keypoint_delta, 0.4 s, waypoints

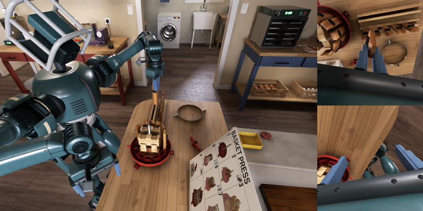R -196 501 261, 1 100 0, -83 1 -55, 106. L -22 435 728, 0 100 2, 48 -2 88, 11. Base. Camera 1504, -1 61 80, 100 2 0

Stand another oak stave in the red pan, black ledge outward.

R500500500500500500500500500 L538465393483501491515501505 B500500500
